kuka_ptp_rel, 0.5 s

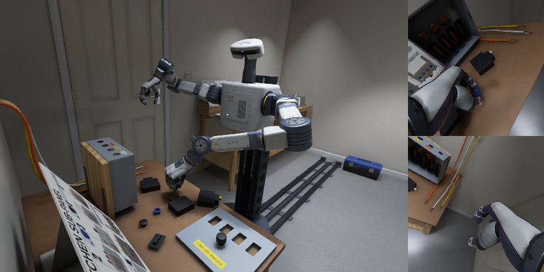R joints 117 82 -87 124 -99 90 -129, 450 -360 300, 0 0 -100, 99 -17 0, 42, tips 15 18 125, 23 76 126, 6 76 126, -10 40 66, -22 39 59. L joints 84 37 -101 96 65 -41 44, 589 65 29, -8 -14 -99, -87 49 0, 8, tips 15 -30 124, 15 -62 125, 7 -44 68, -10 -41 61, -21 -41 55. Torso joints 636. Base. Camera 1026 666 497, -67 -68 -32, -72 69 4

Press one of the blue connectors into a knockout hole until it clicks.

R: PTP_REL {A1 -0.01, A2 0.07, A3 0.00, A4 -0.01, A5 0.01, A6 -0.03, A7 -0.06}
R: GRIP(42.5)
L: PTP_REL {A1 2.84, A2 -10.09, A3 -5.32, A4 4.58, A5 -21.93, A6 -22.54, A7 10.67}
L: GRIP(0.0)
L: SET_thumb({thumb_x 0.8, thumb_y -1.6, thumb_z -0.1})
L: SET_little({little_x -0.4, little_y 0.0, little_z -1.0})
